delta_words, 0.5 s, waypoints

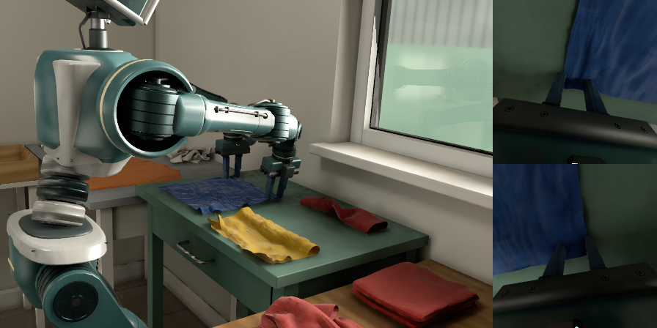R 102 452 1479, -13 97 20, 83 0 56, 33. L -30 453 1688, 0 100 1, -82 0 -57, 33. Base. Camera 1291, 1 24 97, 100 -4 0

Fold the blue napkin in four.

R down 5 L down 7 tipaway 0
